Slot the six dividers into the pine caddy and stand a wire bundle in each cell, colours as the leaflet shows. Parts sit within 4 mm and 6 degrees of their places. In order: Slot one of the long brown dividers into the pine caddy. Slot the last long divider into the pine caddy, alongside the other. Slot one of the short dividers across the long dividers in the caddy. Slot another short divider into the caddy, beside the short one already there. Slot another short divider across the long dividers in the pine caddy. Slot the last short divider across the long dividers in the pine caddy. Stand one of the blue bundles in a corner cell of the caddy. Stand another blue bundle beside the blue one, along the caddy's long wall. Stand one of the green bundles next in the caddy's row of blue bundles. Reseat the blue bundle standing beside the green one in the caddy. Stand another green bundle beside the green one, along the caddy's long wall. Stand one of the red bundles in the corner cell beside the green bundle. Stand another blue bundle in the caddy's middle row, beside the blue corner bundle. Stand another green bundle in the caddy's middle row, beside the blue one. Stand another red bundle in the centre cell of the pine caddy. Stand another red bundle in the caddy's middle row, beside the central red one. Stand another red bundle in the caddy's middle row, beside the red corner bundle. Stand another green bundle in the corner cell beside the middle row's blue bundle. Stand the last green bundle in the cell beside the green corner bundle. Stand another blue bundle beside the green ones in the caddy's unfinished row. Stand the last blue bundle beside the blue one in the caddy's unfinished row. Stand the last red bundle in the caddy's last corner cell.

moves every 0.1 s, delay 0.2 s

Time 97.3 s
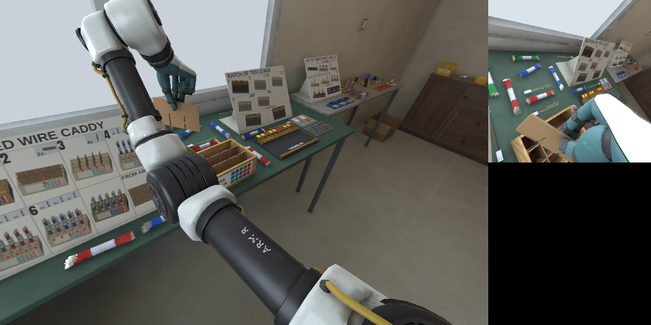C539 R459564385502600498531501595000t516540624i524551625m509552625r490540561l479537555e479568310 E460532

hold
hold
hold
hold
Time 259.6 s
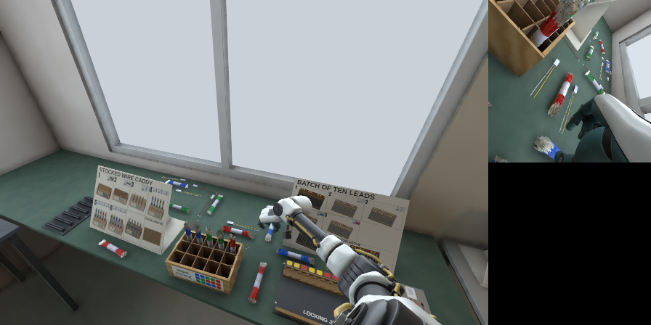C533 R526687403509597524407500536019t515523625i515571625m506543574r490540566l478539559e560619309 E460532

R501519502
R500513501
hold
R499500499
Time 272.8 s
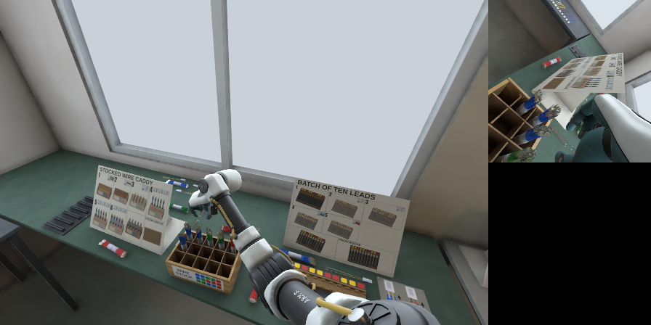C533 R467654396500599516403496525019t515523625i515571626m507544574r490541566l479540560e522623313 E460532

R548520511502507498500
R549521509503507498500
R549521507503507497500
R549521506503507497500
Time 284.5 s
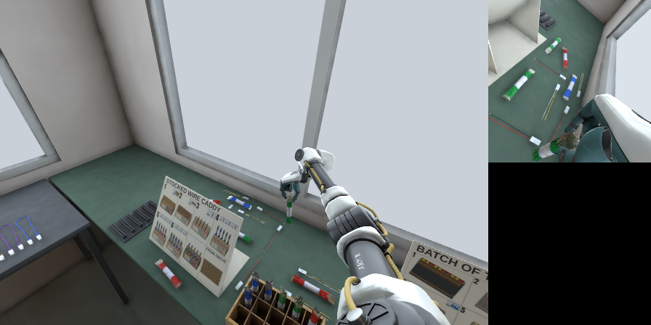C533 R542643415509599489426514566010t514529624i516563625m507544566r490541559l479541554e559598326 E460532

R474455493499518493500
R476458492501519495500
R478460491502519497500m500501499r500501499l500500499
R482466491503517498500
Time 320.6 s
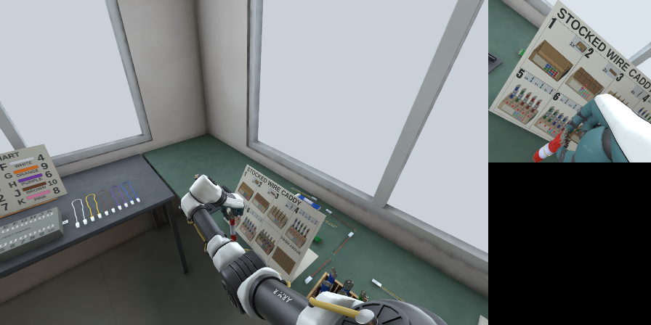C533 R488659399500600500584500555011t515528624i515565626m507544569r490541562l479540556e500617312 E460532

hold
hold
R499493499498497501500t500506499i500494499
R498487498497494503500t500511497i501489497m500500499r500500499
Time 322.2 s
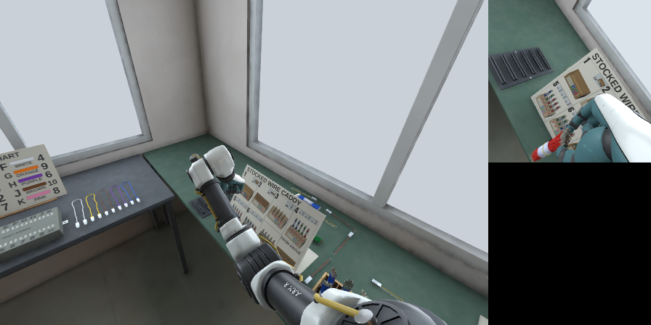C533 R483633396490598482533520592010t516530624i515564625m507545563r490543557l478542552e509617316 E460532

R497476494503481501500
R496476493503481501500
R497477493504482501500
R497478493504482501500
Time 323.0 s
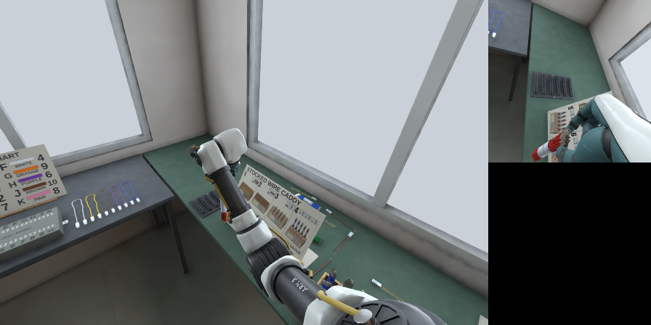C533 R481614392497599489478510597010t516530624i515564625m507545563r490543557l478542552e515616319 E460532

R498481492506484499500
R498484493505487499500
R499487494504490499500
R499489495503492500500
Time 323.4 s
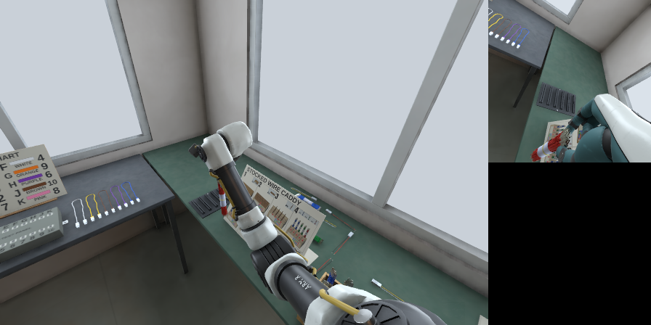C533 R480608390500600497460503591010t516530624i515564625m507545563r490543557l478542552e518615320 E460532

R499493497502495500500
hold
hold
hold
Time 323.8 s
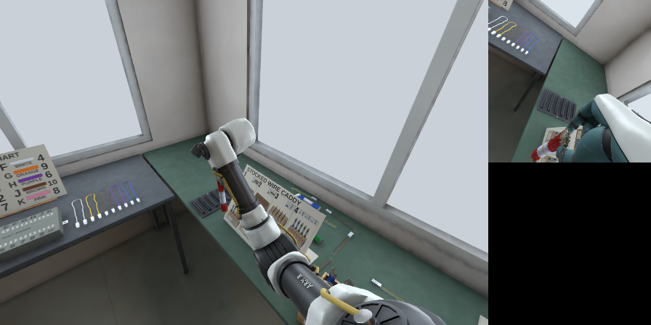C533 R480606389500600500453501588010t516530624i515564625m507545563r490543557l478542552e519615321 E460532

B497500497
B489501488
B477503474
B465505461
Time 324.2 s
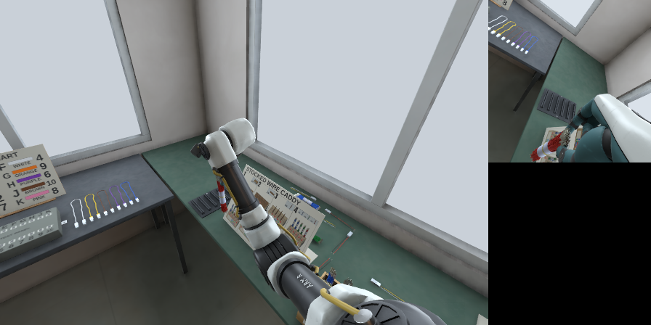C533 R480607389500600499453501588010t516530624i515564625m507545563r490543557l478542552e520614319 E460532

B454507450
R502496494t500517495m500500499r499501499l500500499 B445509441
B440510434
B437511430
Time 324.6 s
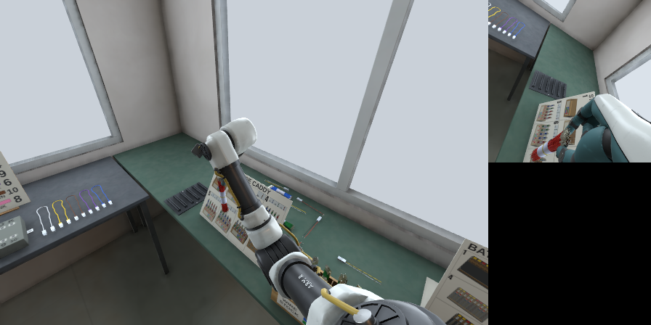C533 R481606388500600500453500588010t516530624i515564625m507545563r490543556l478542551e520615319 E460532

B437511430
B438511431
B443510437
B450508444
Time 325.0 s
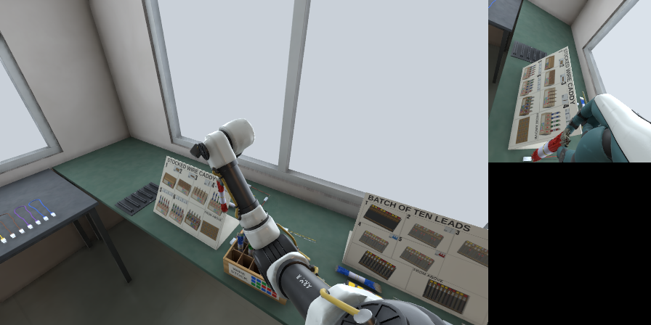C533 R479606389500600499453500588010t515530624i515564625m507545562r489543556l478542551e518615321 E460532

B457507452
B468505465
B481503479
hold
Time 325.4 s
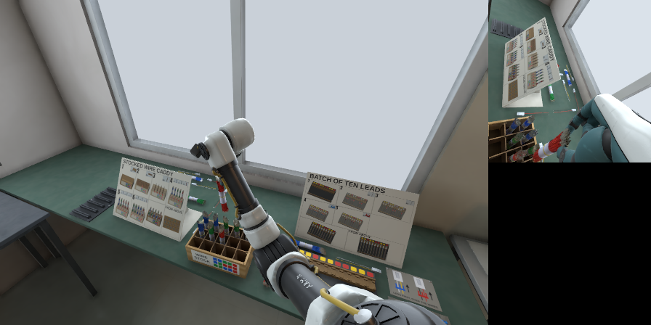C532 R479605390500600500453500588010t515530624i515564625m507545562r489543556l478542551e517615323 E460532

hold
hold
hold
hold
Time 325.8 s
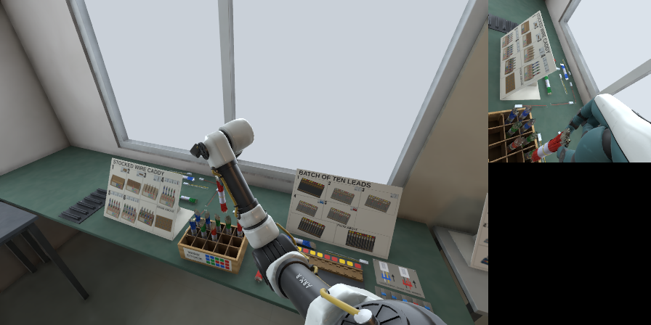C533 R480606389500600499453501588010t515530624i515564625m507545562r489543556l478542551e519614320 E460532

hold
hold
hold
hold
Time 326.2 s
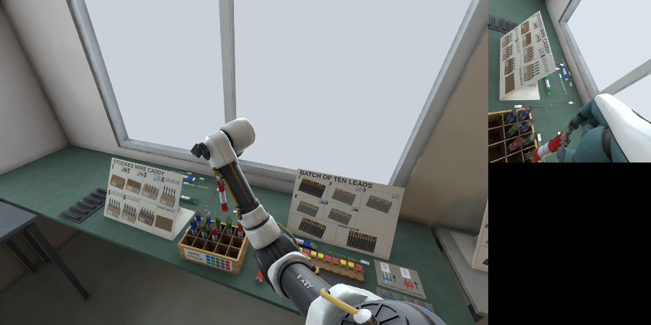C532 R480606389500600500453500588010t515530624i515564625m507545562r489543556l478542551e519615321 E460532

hold
Rt502517495l501499502
hold
hold
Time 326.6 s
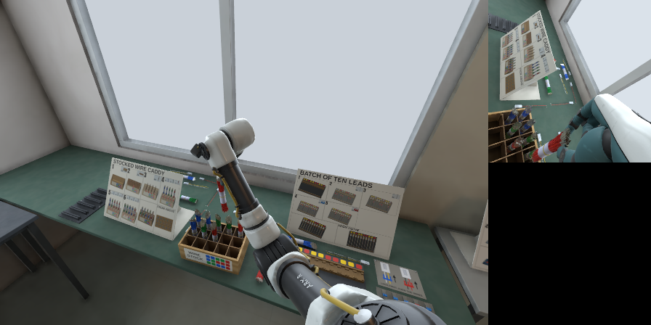C533 R480606389500600499453501588010t515530624i515564625m507545562r489543556l478541551e519615321 E460532

Rl501499501
hold
Rl501499501
hold
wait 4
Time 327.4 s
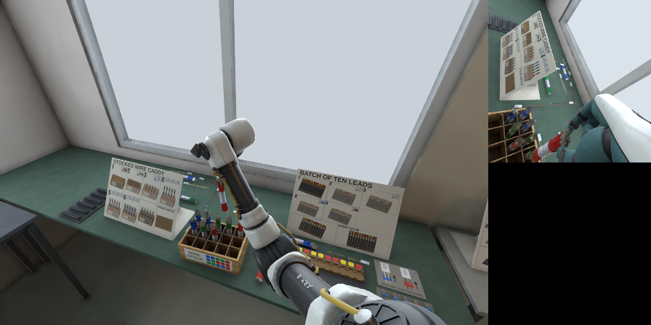C533 R480606389500600499453501588010t515530624i515564625m507545562r489544556l479539553e519615321 E460532

hold
R500498497
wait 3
R500508498
R501519497500500501500
R502532495500500503500
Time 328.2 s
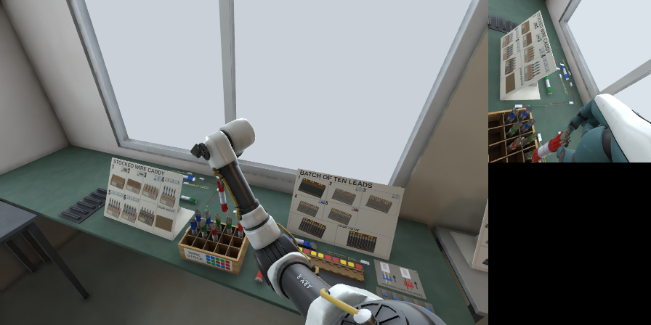C533 R480607389500600500453500588010t515530624i515564625m507545562r489544556l479539553e519615320 E460532

R502540495501500504500
R502548494501500503500
R501551495501500503500
R500553496
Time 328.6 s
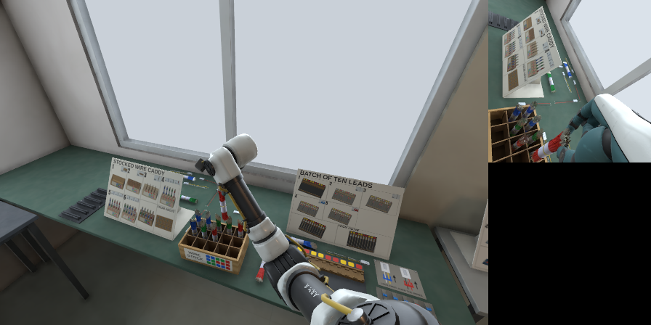C533 R481623388496600500453498588010t515530624i515564625m507545562r489544556l479539553e528624313 E460532

R500552498
R500551498500500500500
R500548499
R500541499
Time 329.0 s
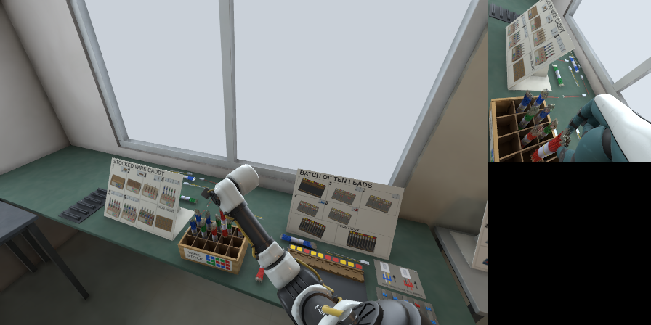C532 R481643387495600500453497588010t515530624i515564625m507545562r489544556l479539553e533631304 E460532

R499533499
R499524498
R500516498
R500508498
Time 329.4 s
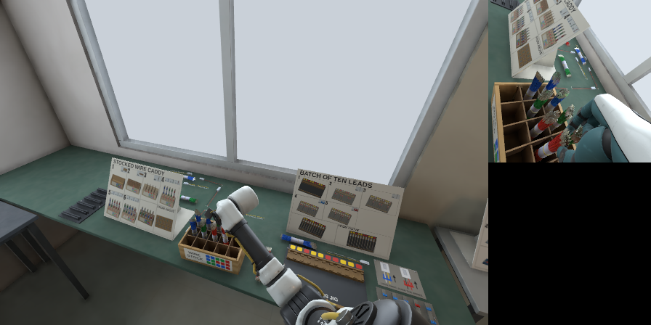C532 R481660387495600500453498588010t515530624i515564625m507545562r489544556l479539553e533634299 E460532

hold
hold
hold
Rt501509498i502491498l500499501
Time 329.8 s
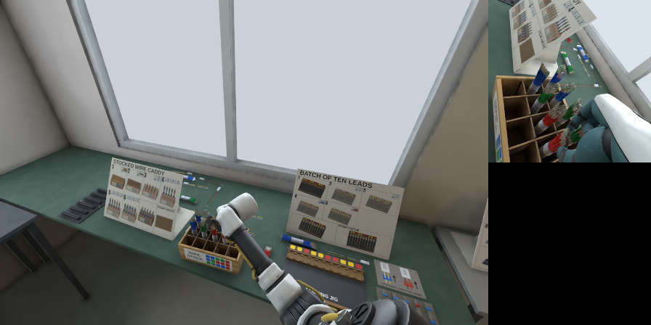C532 R481663387495600500453497588010t515530624i515564625m507545562r489544556l479539553e533634298 E460532

Rt500501500i500499500l500500501
Rt500498500i500502500l500501500
Rt500496500i499504500l500501500
Rt500496500i500504500
Ri500503500
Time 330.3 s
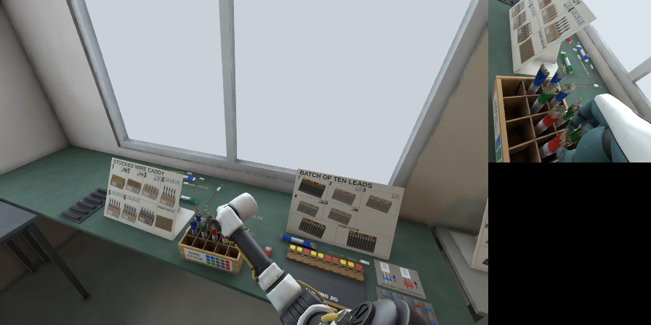C532 R481663387495600500453497588014t515527624i515566626m507545562r489544556l478540553e533634298 E460532

Rm500499505r500498503l501499502
Rm500499506r501496504l501498503
Rm499500506r500499504l501499505
Rm499500506r501498504
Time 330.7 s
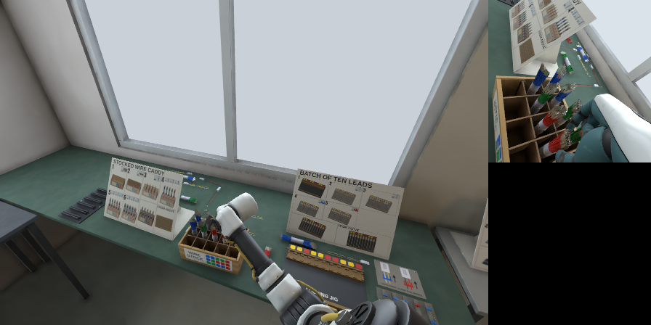C532 R481663387495600500453497588017t514524625i515569626m507544566r490541559l478539555e533634298 E460532

Rm500500505r500498503l501501503
Rm500499504r500498503
Rm500500502r500500502
Rm500500502l500500501
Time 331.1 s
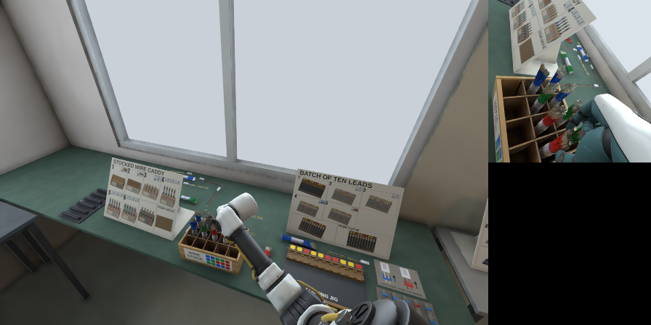C532 R481663387495600500453497588017t514524625i515570626m506544573r490539563l479539559e533634298 E460532

Rr500501502
hold
R500494499t501499500i500501500
R500484499
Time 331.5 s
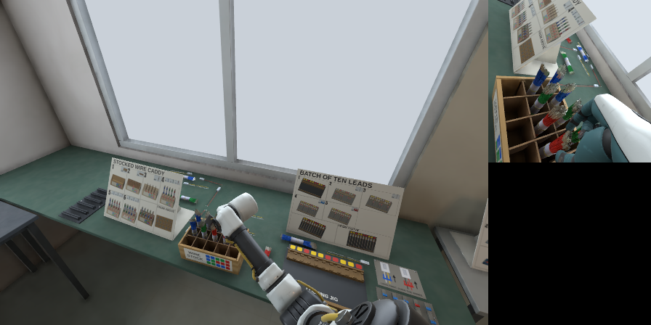C532 R481663387495600500453497588017t514524625i515570626m506543574r490540565l479539560e533634298 E460532

R500475499500499500500t500499500
R502473498500497499500
R507477496500493498500
R512484494501488496500
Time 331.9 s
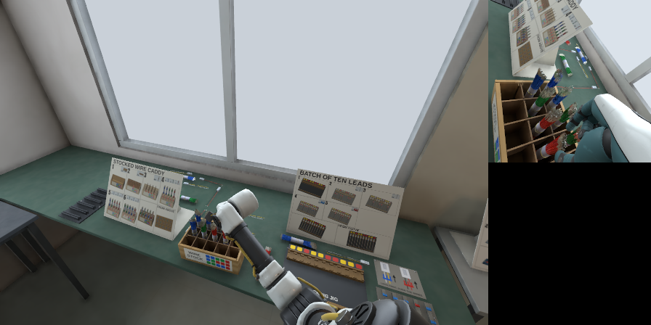C532 R481655387495600500451497587019t515523625i515571626m506544575r490540566l479539560e534633300 E460532

R516491492501484495500
R520496490500482494500
R522500489500481493500
R523505488500482492500
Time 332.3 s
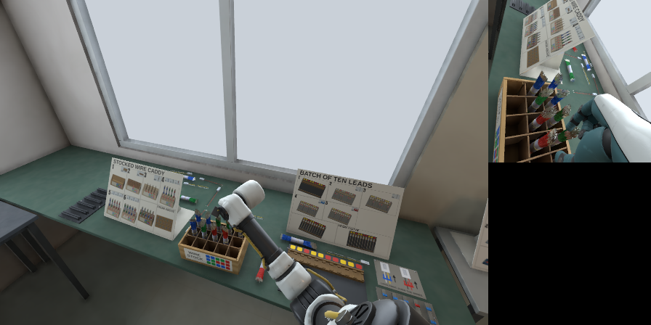C532 R486652385500600501437499578019t515523625i515571626m506544575r490540566l479539560e544630303 E460532

R524511487499482492500
R525516487499482492500
R528522489500482493500
R532528493501482494500
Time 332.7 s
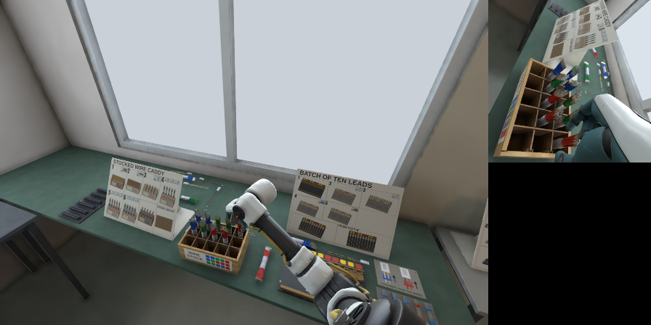C532 R496655380511599502420508559019t515523625i515571626m506544575r490540566l479539560e557625303 E460532

R536533500502484496500
R537534508505489499500
R535533513508493502500
R530530514509496504500
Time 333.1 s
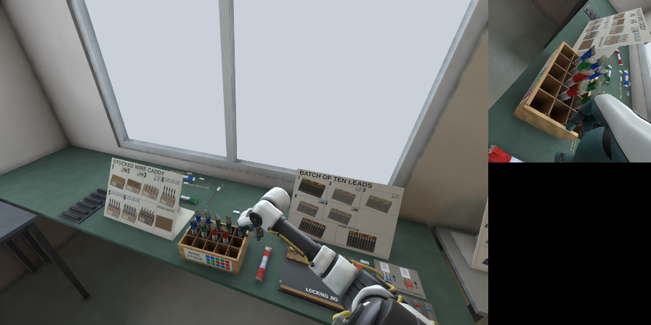C532 R510667379518598508409513539019t515523625i515571626m506544575r490540566l479539560e570620302 E460532

R524526513509499505500
R517520510508501505500
R511513506507501503500
hold
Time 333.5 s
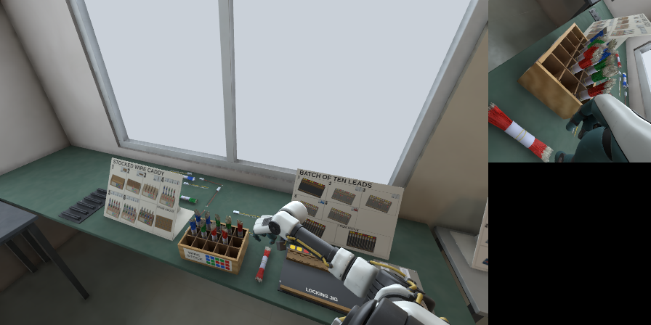C532 R522680385511597520407504536019t515523625i515571626m506544575r490540566l479539560e575617299 E460532

R500500500
hold
hold
hold
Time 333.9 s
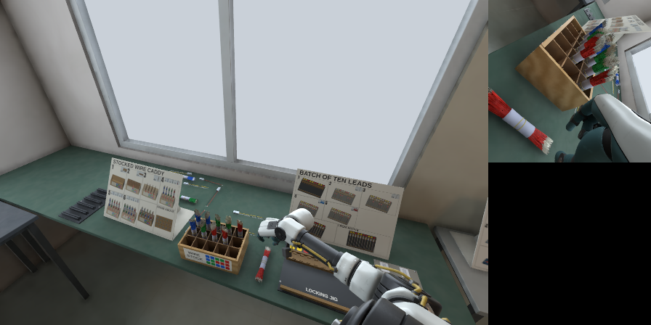C532 R524682387510596524407500536019t515523625i515571626m506544575r490540566l479539560e576617298 E460532

hold
R499499499
R498499500
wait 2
R499499499500500501500
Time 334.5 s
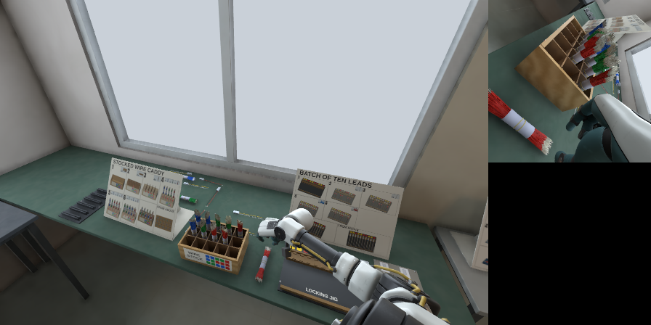C532 R523682387510597524407500536019t515523625i515571626m506544575r490540566l479539560e575618298 E460532

hold
hold
R500507500500499500500
R501517501
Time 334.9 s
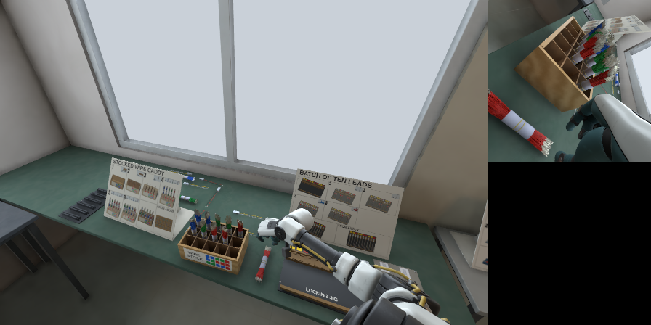C532 R523683387509597524407500536019t515523625i515571626m506544575r490540566l479539560e575618298 E460532

R501525502500499500500
R501528503
R500524503
R500517502
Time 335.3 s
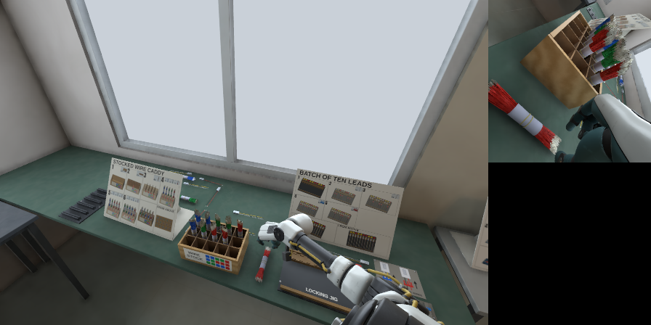C532 R524694388509597524406500535019t515523625i515571626m506544575r490540566l479539560e569622298 E460532

R500508500
hold
hold
hold
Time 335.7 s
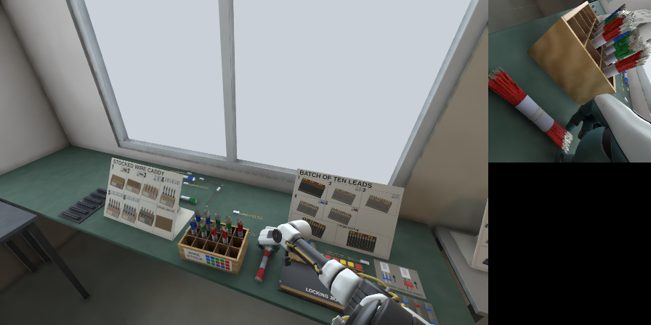C532 R524697389509597524406500535019t515523625i515571626m506544575r490540566l479539560e566624298 E460532

hold
hold
hold
R500498500
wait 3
Rt500506500i500494500
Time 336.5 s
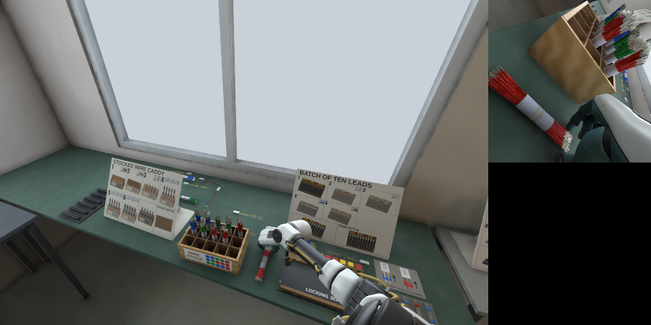C532 R525697389509597524406500535019t515523625i515571626m506544575r490540566l479539560e566624298 E460532

hold
Ri500493500
Rt500505500i500493500
Rt500503499i500495499m500500499
Rt500504499m500500497r500500498l500501498
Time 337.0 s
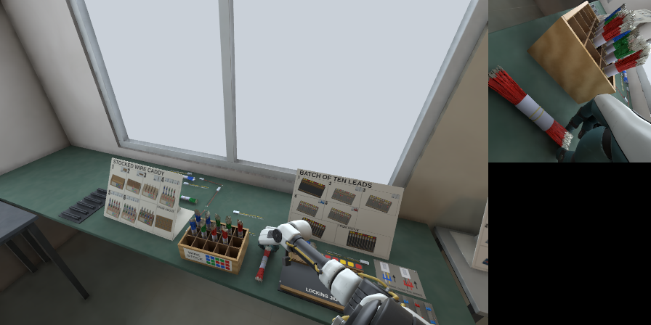C532 R525697389509597524406500535011t515528625i515565626m506544575r490540566l479539560e566624298 E460532

hold
Rm500500497r500500497l501500497
Rm500500497r500501498l501500498
hold
hold
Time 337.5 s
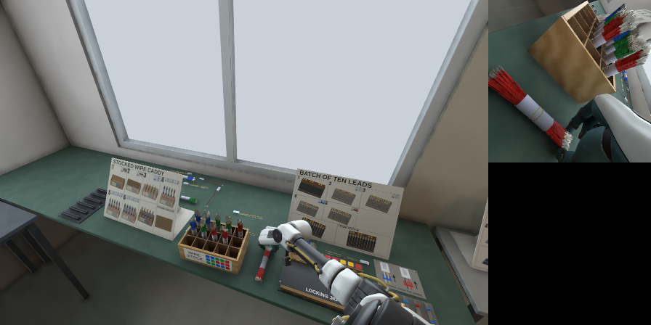C532 R525697389509597524406500535011t515528625i515564626m507544570r490541562l479540556e566624298 E460532

R499488499500499499500
R499477499499499499500
R499464500498500500500
R499455499496500502500
R500447500493500503500
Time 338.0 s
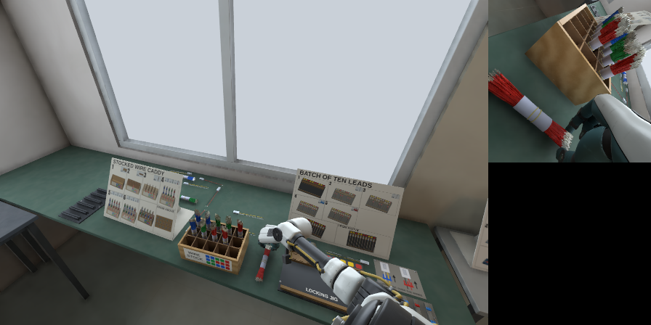C533 R524690389509597523406501535011t515528625i515564626m507544569r490541562l479540556e570621299 E460532

R500445501491500503500
R500449502489500504500
R500456501488500504500
R499465501490500504500
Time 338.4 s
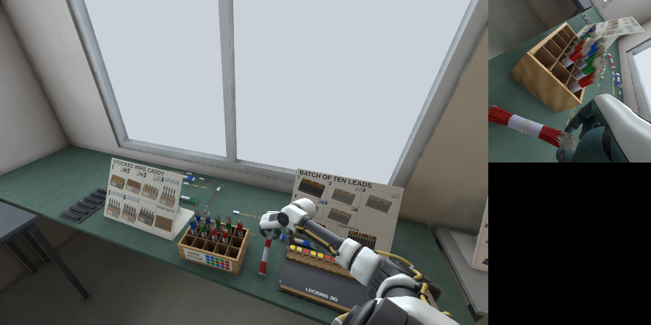C532 R524671389506599514406500535011t515528625i515564626m507544569r490541562l479540556e580607306 E460532

R499474501492500503500
R500485500495500502500
R500493499
hold
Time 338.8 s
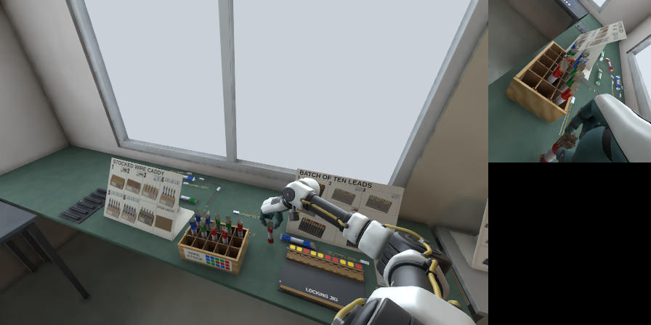C533 R524659389501600501406500535011t515528625i515564626m507544569r490541562l479540556e581599311 E460532

hold
R493490498499497499500t501506498i501494498
R485481495497493498500t501511497i502489497m500500499r500500499l500500499
R476470492496488497500t502517495i503484495m500500497r500500497l500500498
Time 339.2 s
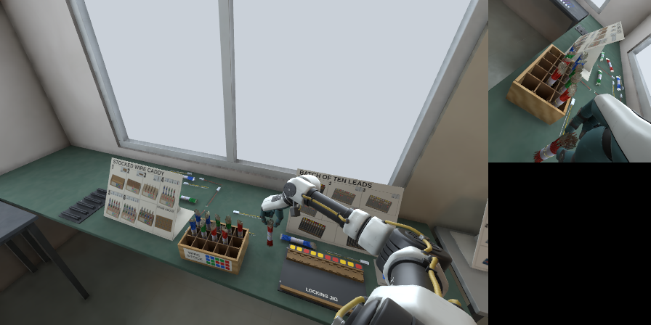C533 R524657389500600500406501533011t515528625i515564626m507544569r490541562l479540556e580599311 E460532

R470462490495485497500t502518495i503483495
R466456489495483499500m500500497r500500497l500501498
R465454488496482500500i502483494m500500497r500501497l500501498
R464454489497482502500m500500497l500501498
